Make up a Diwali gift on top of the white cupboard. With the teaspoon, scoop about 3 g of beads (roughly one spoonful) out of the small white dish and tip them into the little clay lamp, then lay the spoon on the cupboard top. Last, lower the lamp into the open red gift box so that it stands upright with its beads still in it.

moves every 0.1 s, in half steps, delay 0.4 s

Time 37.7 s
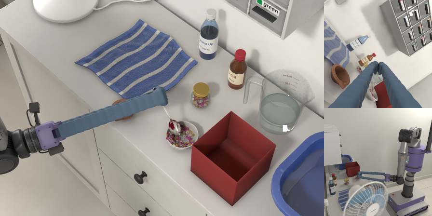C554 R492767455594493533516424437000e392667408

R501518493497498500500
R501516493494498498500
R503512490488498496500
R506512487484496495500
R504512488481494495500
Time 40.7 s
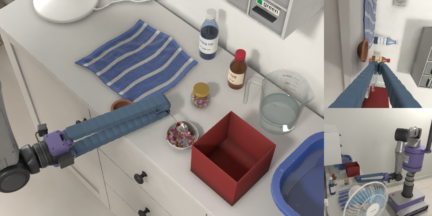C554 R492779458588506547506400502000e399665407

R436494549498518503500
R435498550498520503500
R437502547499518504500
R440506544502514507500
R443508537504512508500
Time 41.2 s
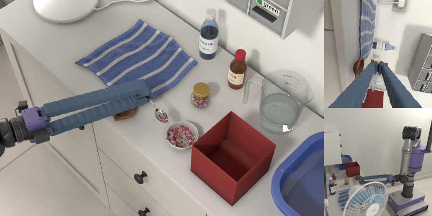C554 R478776469593509536507400505000e380661408

R445508531505510509500
R456508524505504517500
R470506515503500522500
R486506504499496530500
R494504498496492535500
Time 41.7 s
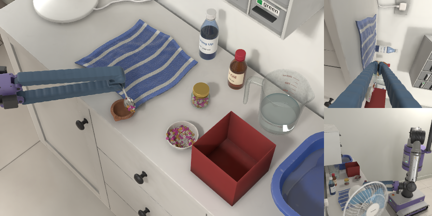C554 R461779480597514520514401501000e364668407

R499502494493492538500
R499502494493494538500
R498500499493496535500
R500498497492494532500
R500498497492492532500
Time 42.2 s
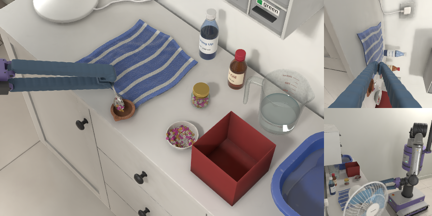C554 R457781482589539525539408504000e368645404

R501496496491492531500
R500496497491492531500
R500496497492492529500
R501496496492492529500
R499496494492492529500
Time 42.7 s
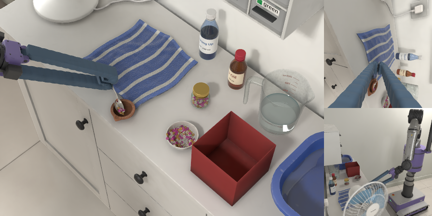C554 R457782482571565527564424513000e381621396

R500496497492492529500
R498496499491492528500
R498496499490494525500
R501496498493494522500
R500496497494492521500
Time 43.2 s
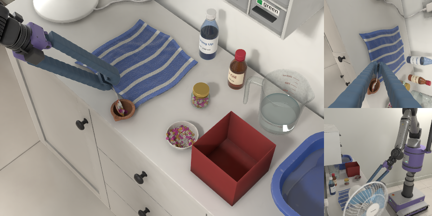C554 R457781481549583527580445523000e396608388

R500496497494492521500
R500496497494494521500
R498496499494494521500
R498496499494492523500
R498496499492492527500
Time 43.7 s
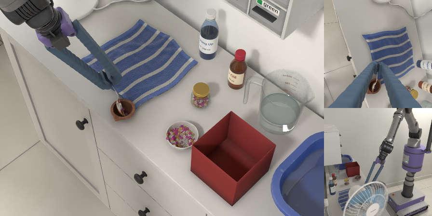C554 R457781481530593523588464532000e409605384

R498496499492490529500
R497496500492490529500
R500494500493490528500
R500494500493490528500
R500494500495492526500
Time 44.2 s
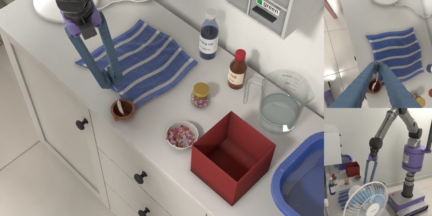C554 R458781481507598516591487540000e422610383

R501496498495494522500
R500496497496496515500
R497496498498498509500
R498494499
R500496497502500501500
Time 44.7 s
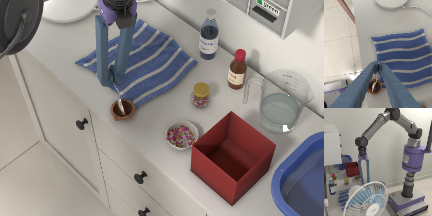C554 R458780482482598509588512547000e436625386

hold
hold
hold
hold
R500496500
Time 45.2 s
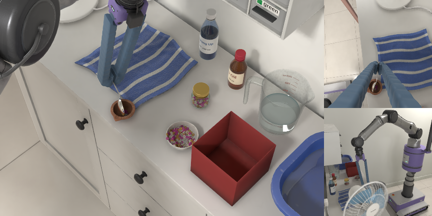C554 R458780481478597508586516548000e439628386

R500494500
R498488499
R501478496500500497500
R513474487499504492500
R526478480501506486500
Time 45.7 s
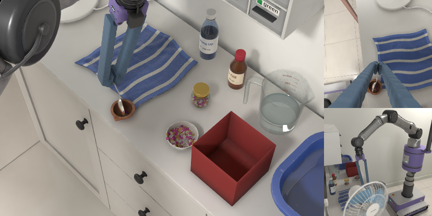C554 R458780482478597508586516548000e439628386

R533484475502508481500
R534492473500510480500
R525496479498506483500
R514496488499504489500
R504496495
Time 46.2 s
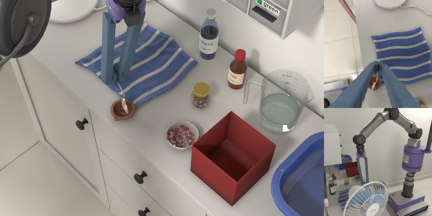C554 R463776478487599511589507544000e436618382

hold
hold
R500496500
R502494497
R508494493
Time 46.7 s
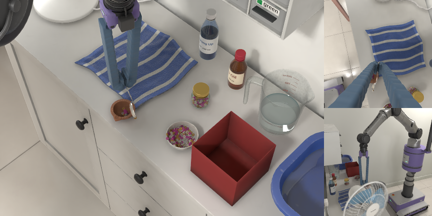C554 R467775475495599511591500541000e433612380

R516494487
R530492478501502498500
R546490467502504494500
R563490458507508485500
R573494453512512479500
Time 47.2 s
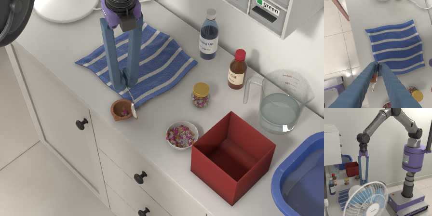C554 R469775474495599511591500541000e435612380

R566498455514514473500
R557502463512516471500
R539502473510514475500
R528500481508510481500
R517500488506508487500
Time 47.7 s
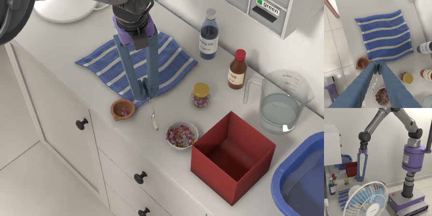C554 R486774463510597520593484532000e437600370

R509500495503506492500
R504498498501502496500
hold
hold
hold
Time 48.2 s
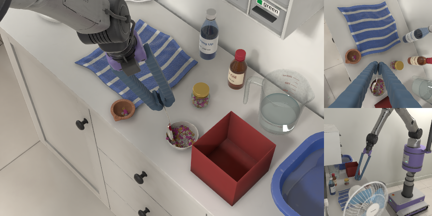C554 R493776459527593526592468521000e433595368

hold
hold
R501500498501502496500
R504504498502504494500
R505508497502506491500
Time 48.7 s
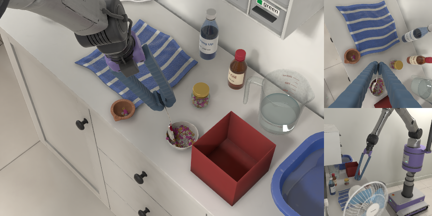C554 R494776459527593526592467521000e433595369

R507510498501506488500
R506510502503508487500
R506512502501508486500
R509512505502508484500
R515508504504510482500
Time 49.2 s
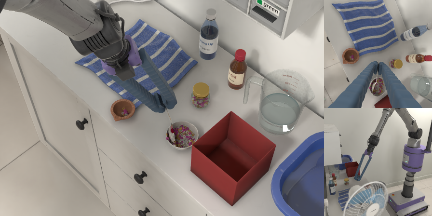C554 R495778458533591526591461518000e431597371

R518504504504512482500
R521502506505514481500
R523500506505514481500
R523500503505512481500
R523498503505510481500
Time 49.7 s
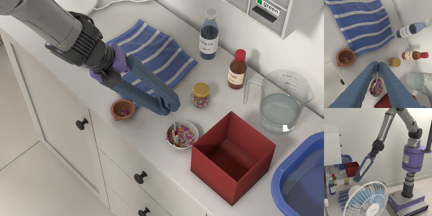C554 R498782459548584524585449509000e425603378

R522498502506508479500
R519496502505506478500
R511496499503502477500
R504496498503500474500
R501496498504500472500
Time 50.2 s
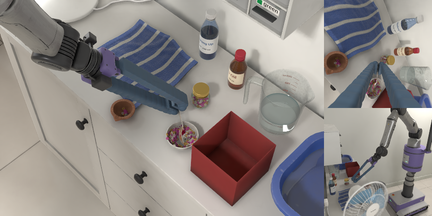C554 R504783460564574520576435499000e419612386

R498496499502500471500
R497496498501500470500
R496496499501500470500
R493496502501500470500
R494496501502500468500
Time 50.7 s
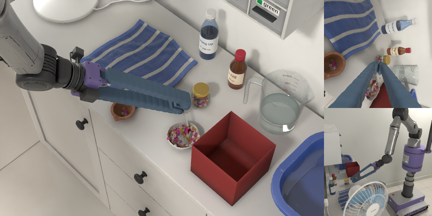C554 R506783461579557521559419496000e411624394

R493494499502500468500
R491492498501498470500
R486490499497494472500
R480486497493490477500
R477482494488486486500
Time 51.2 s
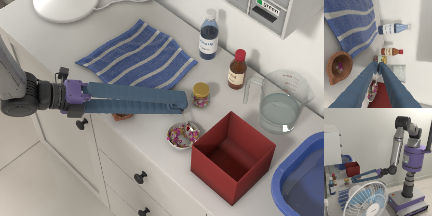C554 R504783461592533521535406496000e402645403

R478480493487486494500
R485482493488492499500
R492488497493496499500
R496494499
hold
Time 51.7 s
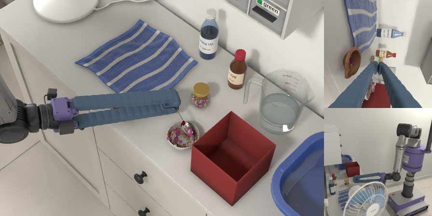C554 R499779460594519529518402506000e397653405

hold
hold
hold
R492492504500500497500
R482490506501502496500
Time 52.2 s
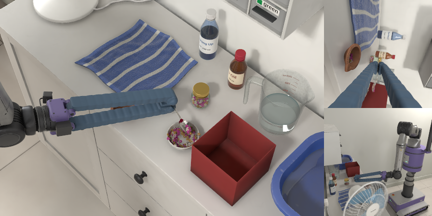C554 R498778460593520530518402509000e397651405

R468486515502504491500
R454482523503504487500
R442486531504504488500
R440490534503506490500
R439496536
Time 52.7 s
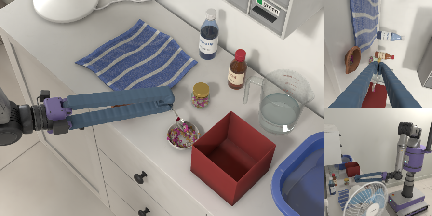C554 R495777462594517529515402509000e393653406

R439500536501502498500
R440502534502502501500
R440502534500504503500
R441504533502504504500
R444506529503502505500
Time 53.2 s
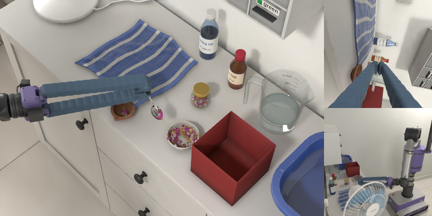C554 R478776471597510524508401506000e377664408

R445506528505500507500
R447506525505500509500
R460506519503500515500
R473504512503498522500
R485506503499494530500
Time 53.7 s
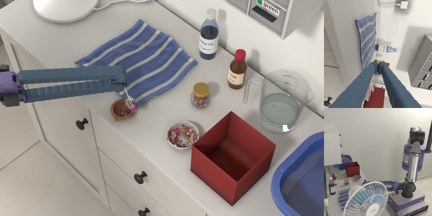C554 R462778480597513520512401503000e365669408

R493504499498492534500
R497502498497494536500
R498502496496496535500
R497498498495496529500
R497496498496496525500
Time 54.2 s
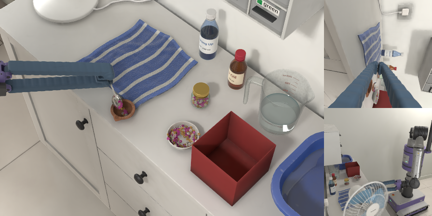C554 R455781483591532525533405502000e365652405

R500496497495496522500
R498494499497496520500
R500494500499496514500
R500496497498498509500
hold
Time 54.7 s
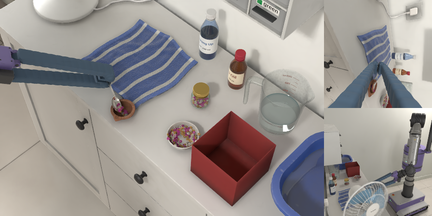C554 R455781483579555528555417508000e374629399

hold
hold
hold
hold
hold
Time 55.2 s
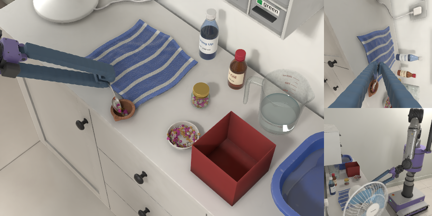C554 R455781483574561528561422510000e378623397

R500496500499500502500
R500496500498500506500
R500498497497498510500
R500498497496496515500
R500496497495494516500
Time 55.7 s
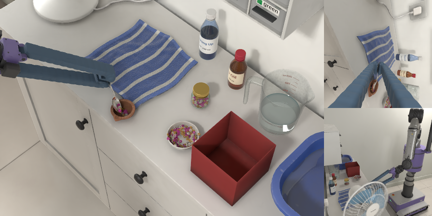C554 R455781483574561528561422510000e378623397

R500496497494494518500
R500496497494496518500
R498496499495496516500
R498496499496496512500
R498496499498496509500
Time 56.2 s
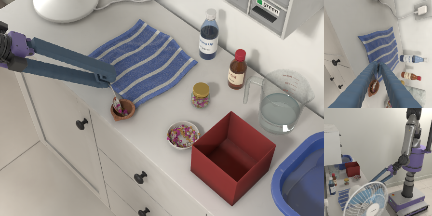C554 R455781483565571528570430515000e385615393

hold
hold
hold
hold
R500496497499500502500
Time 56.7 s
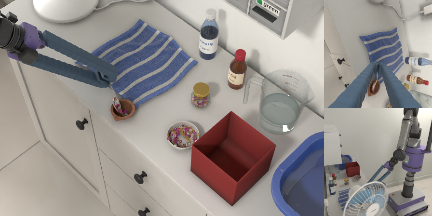C554 R455781483556578528576438519000e390610390

R500496497498498506500
R501496498496496512500
R500496497495496516500
R498496499492494519500
R500496497492494519500
R498494499494494521500
